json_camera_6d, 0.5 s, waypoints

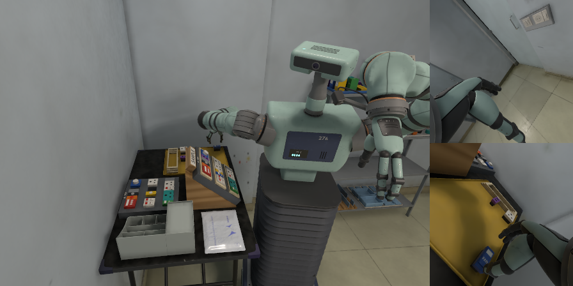R 4 -9 1535, -1 88 47, -99 7 -15, 56, tips 13 5 105, 18 73 105, 3 73 105. L 299 66 476, -1 88 47, 12 -47 88, 81, tips 13 10 103, 18 -89 104, 3 -90 105. Base. Camera 783, 1 -88 -47
{"right": {"position": [0.004, -0.009, 1.535], "rotation": [0.171, 0.462, -0.870, -0.985, 0.074, -0.154], "gripper": 0.056, "thumb": [0.013, 0.005, 0.105], "index": [0.018, 0.073, 0.105], "middle": [0.003, 0.073, 0.105]}, "left": {"position": [0.299, 0.066, 0.476], "rotation": [-0.992, -0.066, 0.104, 0.122, -0.468, 0.875], "gripper": 0.081, "thumb": [0.013, 0.010, 0.103], "index": [0.018, -0.089, 0.104], "middle": [0.003, -0.090, 0.105]}, "base": [0.000, 0.000, 0.000]}

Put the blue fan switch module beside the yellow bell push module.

{"right": {"position": [0.011, 0.018, 1.550], "rotation": [0.129, 0.465, -0.876, -0.992, 0.053, -0.118], "gripper": 0.055, "thumb": [0.013, 0.005, 0.105], "index": [0.018, 0.074, 0.105], "middle": [0.003, 0.074, 0.105]}, "left": {"position": [0.299, 0.066, 0.477], "rotation": [-0.992, -0.065, 0.104, 0.122, -0.469, 0.875], "gripper": 0.081, "thumb": [0.013, 0.010, 0.103], "index": [0.018, -0.089, 0.104], "middle": [0.003, -0.090, 0.105]}, "base": [0.000, 0.000, 0.000]}
